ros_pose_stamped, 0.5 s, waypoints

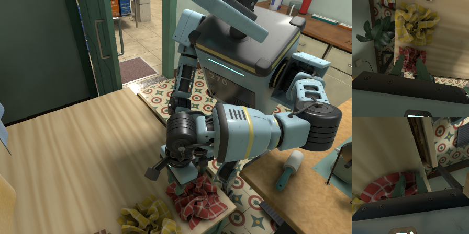R 409 118 179, 6 15 -99, -93 36 0, 26. L 610 175 394, 3 0 -100, -26 -96 0, 33. Base. Camera 875 403 974, -54 -50 -68, -70 71 4
right_pose: {position: {x: 0.4089, y: 0.1178, z: 0.1789}, orientation: {x: -0.565, y: 0.821, z: 0.046, w: 0.069}}
right_gripper: {position: 0.0264}
left_pose: {position: {x: 0.6101, y: 0.1748, z: 0.3943}, orientation: {x: 0.991, y: -0.132, z: 0.013, w: 0.000}}
left_gripper: {position: 0.0330}
base: {forward: 0.0000, left: 0.0000, turn_left: 0.000}

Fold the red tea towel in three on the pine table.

right_pose: {position: {x: 0.4133, y: 0.1158, z: 0.1764}, orientation: {x: -0.565, y: 0.821, z: 0.046, w: 0.067}}
right_gripper: {position: 0.0154}
left_pose: {position: {x: 0.6104, y: 0.1748, z: 0.3944}, orientation: {x: 0.991, y: -0.132, z: 0.013, w: 0.000}}
base: {forward: -0.0002, left: 0.0000, turn_left: 0.000}
